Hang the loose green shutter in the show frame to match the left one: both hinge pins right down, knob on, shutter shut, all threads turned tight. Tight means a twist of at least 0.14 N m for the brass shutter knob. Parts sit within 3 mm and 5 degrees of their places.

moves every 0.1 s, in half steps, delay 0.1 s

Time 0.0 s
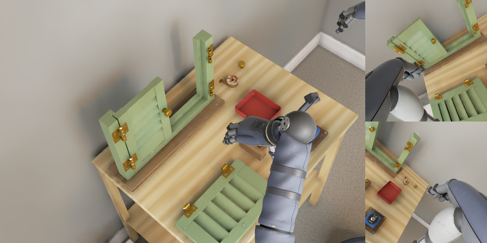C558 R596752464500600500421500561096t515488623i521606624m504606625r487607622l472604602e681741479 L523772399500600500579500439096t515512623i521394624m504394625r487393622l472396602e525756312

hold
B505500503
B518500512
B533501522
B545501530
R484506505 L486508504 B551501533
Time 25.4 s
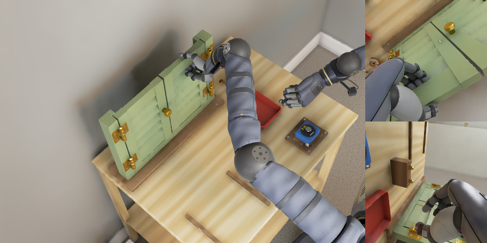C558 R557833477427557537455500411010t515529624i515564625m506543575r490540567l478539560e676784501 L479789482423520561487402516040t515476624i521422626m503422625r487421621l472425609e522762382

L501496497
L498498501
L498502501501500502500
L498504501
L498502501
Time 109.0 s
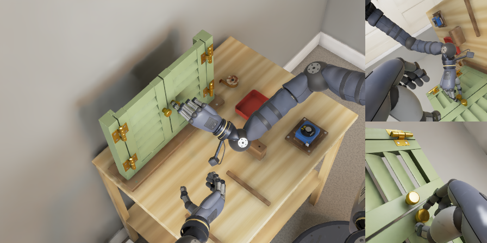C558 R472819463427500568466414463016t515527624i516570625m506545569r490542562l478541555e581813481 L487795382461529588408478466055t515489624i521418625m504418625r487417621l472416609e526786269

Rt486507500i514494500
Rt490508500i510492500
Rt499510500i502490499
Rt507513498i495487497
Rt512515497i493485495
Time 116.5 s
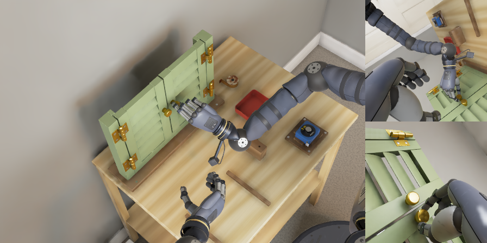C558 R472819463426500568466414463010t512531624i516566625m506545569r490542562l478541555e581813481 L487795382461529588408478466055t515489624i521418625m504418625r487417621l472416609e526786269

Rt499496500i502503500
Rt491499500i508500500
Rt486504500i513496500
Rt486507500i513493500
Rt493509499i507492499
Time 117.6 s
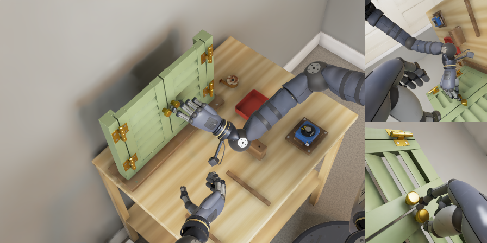C558 R472819463427500568466414463000t502537624i528560626m506545569r490542562l478541555e581813481 L487795382461529588408478466055t515489624i521418625m504418625r487417621l472416609e526786269

Rt514510497
Rt515510497i494489495
Rt516511496i494488495
Ri494488495
Rt516513496
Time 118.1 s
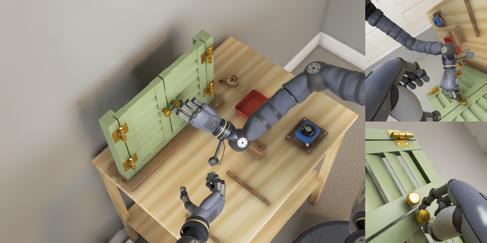C558 R472819463426500568465414462004t503535623i522563625m506545569r490542562l478541555e581813481 L487795382461529588408478466055t515489624i521418625m504418625r487417621l472416609e526786269

Ri498486496
R499506498498500501500t509508498i499491498
Rt508497500i499501500
Rt507491501i499506500
hold
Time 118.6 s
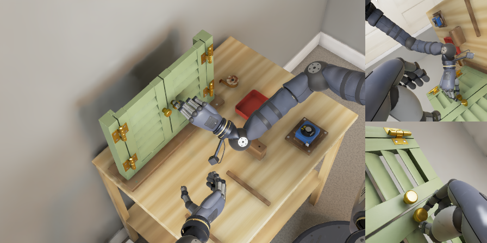C558 R473818464427499568466413463006t509534623i515565625m506545569r490542562l478541555e581813481 L487795382461529588408478466055t515489624i521418625m504418625r487417621l472416609e526786270

hold
hold
hold
hold
Rt500499500i500499500m500499503r500499501l500500501
Rm500499504r500500502l501498503
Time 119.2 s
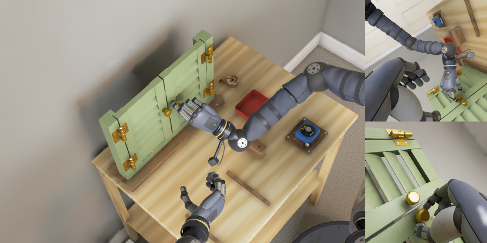C558 R472819463427500568466413463017t515526624i515570625m506545569r490542562l478541555e581813481 L487795382461529588408478466055t515489624i521418625m504418625r487417621l472416609e526786269

Rm500499504
R503500496m500500503r500500502l501499503
R508500494501500497500
R514500488503500496500r500499501
R520500481
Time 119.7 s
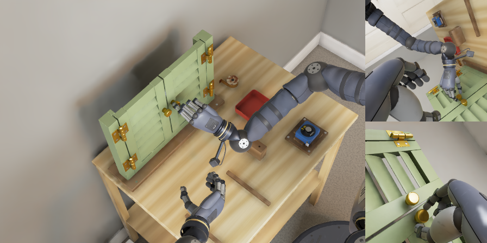C558 R473819462427500568465414463016t515525624i515569625m507544574r490542565l479539559e581813481 L487795382461529588408478466055t515489624i521418625m504418625r487417621l472416609e526786269

R519500484r500499501
hold
hold
hold
R499500498t500498501i500501501m500500501
Rt499491502i501507501m499498510
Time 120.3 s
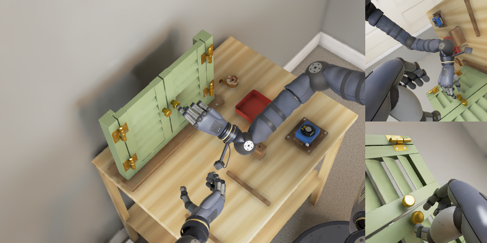C558 R476819459427500568465414462016t515525624i515569625m507544574r490540566l479539560e582814482 L487795382461529588408478466055t515489624i521418625m504418625r487417621l472416609e526786269

Rt500478502i504522502m498511533
Rt500473500i504528500m497543548
Rt501473497i506525498m499559539
Rt500481497i506514498m502552518
Ri504508498
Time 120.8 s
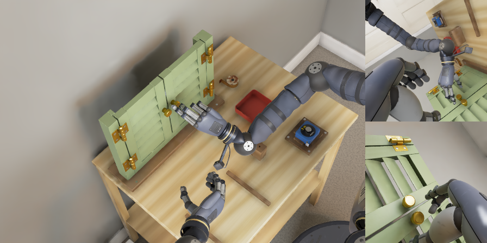C558 R476819459427500568465414462075t515498625i519598626m504578623r490540566l479539560e582814482 L487795382461529588408478466055t515489624i521418625m504418625r487417621l472416609e526786269

Ri502504499m502510499
hold
Rt500509502i500491501m500491500
R497500504502500499500t500517501i500488501m500488500e496490502
R496500504503500496500t500516501i500487500m500488500
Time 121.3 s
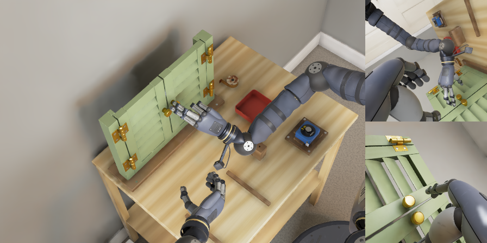C558 R476819459427500568465414462096t515489623i523603625m506604625r490540566l479539560e582814482 L487795382461529588408478466055t515489624i521418625m504418625r487417621l472416609e526786269

R494498505t500511500i500490500m500488500
R495500507t500512500i500489500m500488500
R495500507t500514500i500488500m500488500
R494500505t500512500i500489500m500488500
R494500505t500510500i500488500m500488500
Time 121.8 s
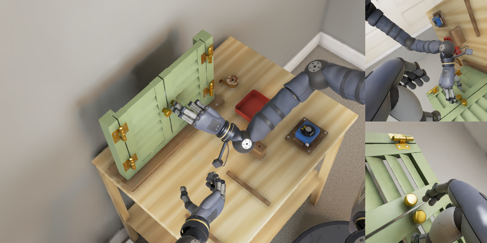C558 R474819461427501568463415461056t515512625i523583626m506584625r490540566l479539560e582812482 L487795382461529588408478466055t515489624i521418625m504418625r487417621l472416609e526786269

R496500504t500501500i500498500m500498500
R496500504t501513498i500493499m500494499r500500498l500500498
R496498504t500503500i500496500m500496500r499500500l499500500
R497498504t500503500l500500501
R497500504t500505499i500496499m500496499l500500501
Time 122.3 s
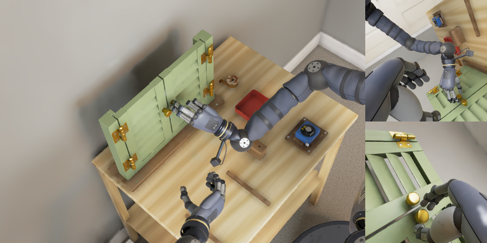C558 R473819462427500568463415461031t515526624i523571625m506572625r490540565l479539559e581812481 L487795382461529588408478466055t515489624i521418625m504418625r487417621l472416609e526786269

R497500504t502519495i499490498m500491497r500500497l501500498
Rt500498500i501500500m500499500r501500500l501500500
R498500501i501503501m500502501
Rt499490502i501504501m500504502r500500502l500500501
R499500503t500495501
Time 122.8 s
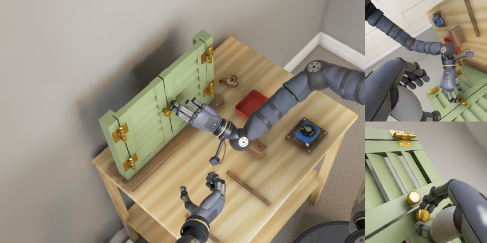C558 R472819463427501568463415461026t515527624i524568625m506568625r490540565l479539559e581812481 L487795382461529588408478466055t515489624i521418625m504418625r487417621l472416609e526786269

Rt500499500m500501500
Rt500501500
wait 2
Rt500505500i500494500m500495500
Rt500505500
Rt500505500i500494500
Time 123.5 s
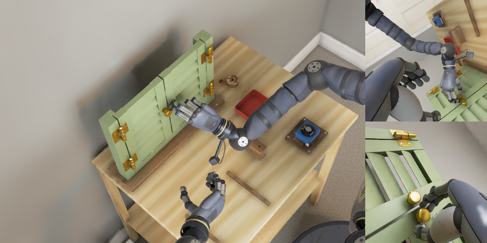C558 R472819463427501568463415461030t515524624i524569626m506569625r490540566l479539559e581812481 L487795382461529588408478466055t515489624i521418625m504418625r487417621l472416609e526786269

Rt500505500i499498500
Rt500504500m500501500
Rt500504500
Rt501511497i499491498m500493498r500500499l500500499
Rt502523491i498484495m499487495r500500497l500500497
Rt504533484i497478492m499482492l501500497
R500500500m499484493r500500497
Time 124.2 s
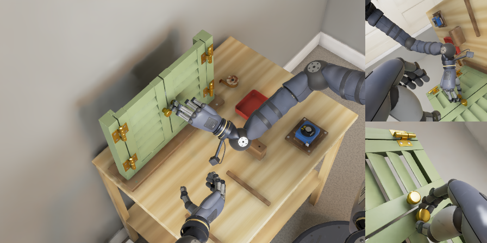C558 R472819463427501568463415461018t515532624i524565626m506565625r490540565l478539558e581812481 L487795382461529588408478466055t515489624i521418625m504418625r487417621l472416609e526786269

Rt504533485i497479492m499483493r500500497l501501498
Rl501501498
Rr500500497l500500498
Rm500485493r500500497l500500498
hold
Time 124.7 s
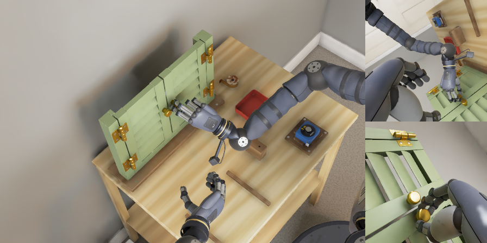C558 R472819463427500568464415461016t516532624i525563626m505563625r490540561l479540555e581812481 L487795382461529588408478466055t515489624i521418625m504418625r487417621l472416609e526786269

R500500500497500504500m501486494r500501497l500501498
R500500500491500509500
R500500500487502513500
R500500500483502515500t503530486i496481493m500487494r500501499l500501499
R500500500481500516500t502524491i496485495m500490496l500501499
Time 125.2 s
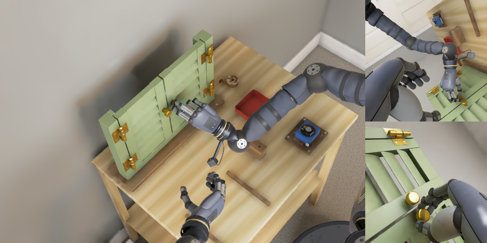C558 R472819463427500568469411466016t515532624i526563626m506563625r490541557l478541552e580814479 L487795382461529588408478466055t515489624i521418625m504418625r487417621l472416609e526786269

R501500502480500519500r500501499
R501500502480500519500t505524491r499501499
R501500502480500519500t507525490i496485495m499487495e488510477
R502500504479500520500t509529488i496484494m499485494r500501499
R502500504479502520500t511532486i496482493m499483493
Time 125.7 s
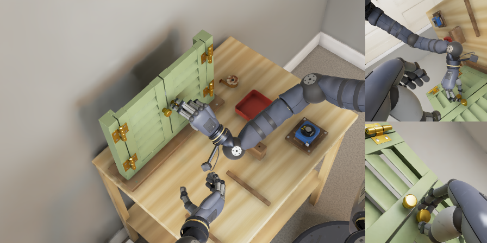C558 R472819463427500568485403483016t510532624i525562626m507565625r490542556l478542551e578819473 L486795382461529588408478466055t515489624i521418625m504418625r487417621l472416609e526786269

R502500504479502520500t513533484m499482492r500501500
R503500505479500520500m498482492
R503500505478500518500t515533485i495483493
R503500505478502518500
R503500505483502515500
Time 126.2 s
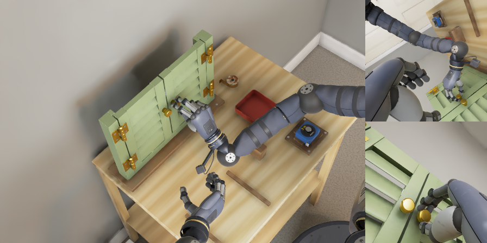C558 R471819462426500568502400503015t509533623i526560625m507565625r490543556l478542551e575822466 L486795382461529588408478466055t515489624i521418625m504418625r487417621l472416609e526786269

Rt517534484
hold
hold
R501500502500500500500t519534484i496481492
hold
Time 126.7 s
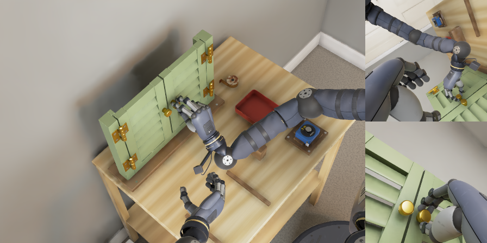C558 R471819462427500568509401509015t508533623i525561625m506565625r490543556l478542551e574823463 L486795382461529588408478466055t515489624i521418625m504418625r487417621l472416609e526786269

hold
Rt519534483i494481492
hold
Rt514525490i494486494m500488495
Rt505507499i498496499m500496499
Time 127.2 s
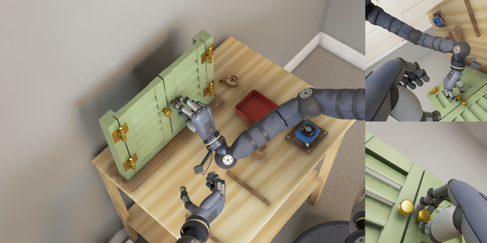C558 R472819463427500568508401508014t510533623i527560625m506564625r490543556l478542551e574823463 L487795382461529588408478466055t515489624i521418625m504418625r487417621l472416609e526786270

Rt500499500i500501500m500501500
Rt500498500i501502500m500502500
Rt501497500i501503500m500503500
Rt501496500i500505500m500504500
Rt504489500i499511499m500510500r500500503l500500503
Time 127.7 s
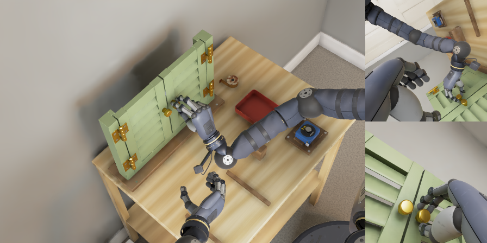C558 R472819463427500568509401509021t509530624i528564626m506567625r490543556l478542551e574823463 L487795382461529588408478466055t515489624i521418625m504418625r487417621l472416609e526786270

Rt504491501i498508500m500507500r500499504l500499503
Rt504494501i497505500m500502500r500496505l501498506
Rt503499500r500498506l501499503
R502500499r500500504l500500503
R507500496498500501500r500501503l500500502
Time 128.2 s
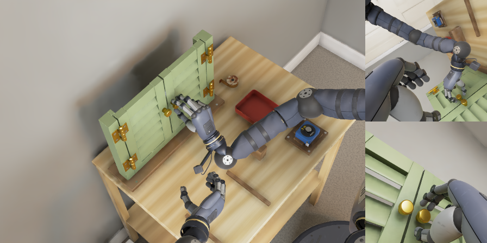C558 R471819463427500568509401509037t514521624i524573625m506573625r490540563l479540557e574823463 L487795382461529588408478466055t515489624i521418625m504418625r487417621l472416609e526786269

R514500493r500500502
R523500484
R532500475l500500501
R538500474502502499500r500500501
R546498475506502495500l501499501
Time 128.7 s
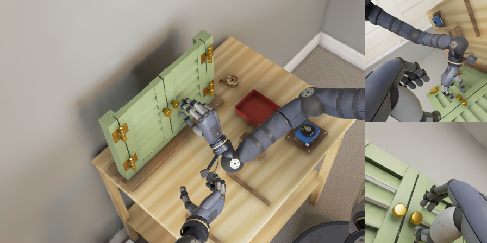C558 R477819458427500568509401510036t515521624i524573625m506572625r490540565l478540559e576825465 L487795382461529588408478466055t515489624i521418625m504418625r487417621l472416609e526786269

R561496483513500489500e533498548
R576496491519500484500e543492564
R583496497521500480500e551490566
R581494497523500479500e552486564
R574494496521500480500e547484555
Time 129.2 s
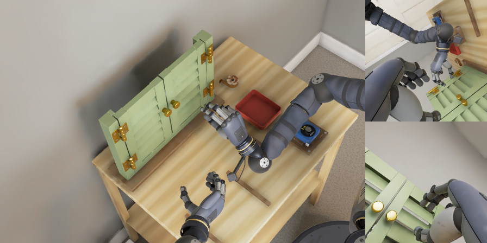C558 R497818455427501568495400495036t515521624i524573625m506572625r490540566l479539559e586825478 L487795382461529588408478466055t515489624i521418625m504418625r487417621l472416609e526786269

R565496496519500484500
R551496499516500487500
R536498500511500490500
R518498500
R504500500
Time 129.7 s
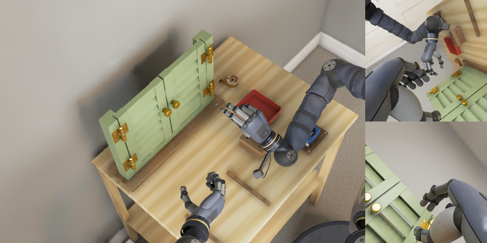C558 R511817454427501568482403481036t515521624i524573625m506572625r490540566l479539559e597822489 L487795382461529588408478466055t515489624i521418625m504418625r487417621l472416609e526786269

hold
hold
hold
hold
hold
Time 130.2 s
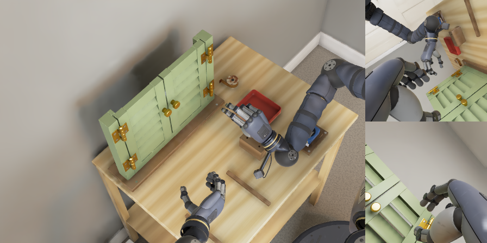C558 R511817454427500568482403481036t515521624i524573625m506572625r490540566l479539559e597822489 L487795382461529588408478466055t515489624i521418625m504418625r487417621l472416609e526786269

hold
hold
hold
hold
hold
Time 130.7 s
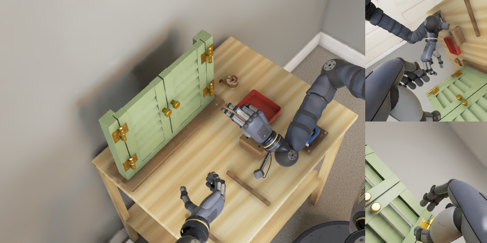C558 R511817454427500568482403481036t515521624i524573625m506572625r490540566l479539559e597822489 L487795382461529588408478466055t515489624i521418625m504418625r487417621l472416609e526786269

done
